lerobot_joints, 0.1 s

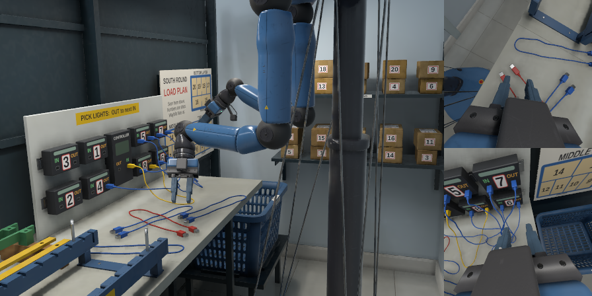R joints 18 -9 124 13 -72 -17, 505 -304 248, 70 0 -71, -1 -100 0, 34. L joints -15 -7 100 -31 -108 116, 351 257 101, -13 54 -83, 96 29 4, 34. Torso joints 826. Base. Camera -189 1410 495, 33 -93 -19, -94 -33 -3
{"right_j1.pos": 18.0, "right_j2.pos": -9.3, "right_j3.pos": 124.2, "right_j4.pos": 13.0, "right_j5.pos": -72.2, "right_j6.pos": -16.8, "right_grip.pos": 36, "left_j1.pos": -14.7, "left_j2.pos": -7.1, "left_j3.pos": 100.3, "left_j4.pos": -31.0, "left_j5.pos": -108.3, "left_j6.pos": 116.3, "left_grip.pos": 36, "t1.pos": 826.3, "forward.pos": 0.0, "left.pos": 0.0, "turn_left.pos": 0.0}

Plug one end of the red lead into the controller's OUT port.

{"right_j1.pos": 18.1, "right_j2.pos": -9.3, "right_j3.pos": 124.2, "right_j4.pos": 13.0, "right_j5.pos": -72.2, "right_j6.pos": -16.8, "right_grip.pos": 36, "left_j1.pos": -14.0, "left_j2.pos": -5.6, "left_j3.pos": 95.6, "left_j4.pos": -26.9, "left_j5.pos": -109.4, "left_j6.pos": 125.1, "left_grip.pos": 36, "t1.pos": 826.3, "forward.pos": 0.0, "left.pos": 0.0, "turn_left.pos": 0.0}
